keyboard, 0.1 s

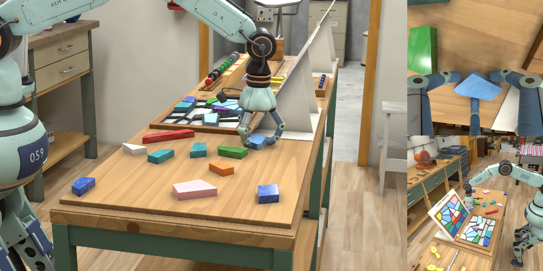R 131 497 1526, -3 100 1, 54 1 84, 57, tips 0 -36 138, 32 18 138, -32 18 138. Base. Camera 519, 0 30 95, 100 0 0

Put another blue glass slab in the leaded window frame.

> x6 thumb 0 4 -4 index -5 -2 -5 middle 5 -2 -5
